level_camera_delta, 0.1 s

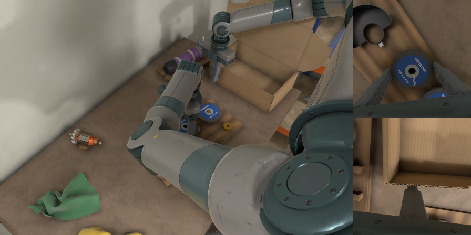R 175 881 944, 0 100 0, 69 0 -72, 0. L 51 886 693, 0 100 0, -25 0 97, 99. Base. Camera 1730, 2 77 64, 100 -2 0

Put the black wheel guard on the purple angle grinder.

R472469456500501500500 L491452491500500499490 B500500500
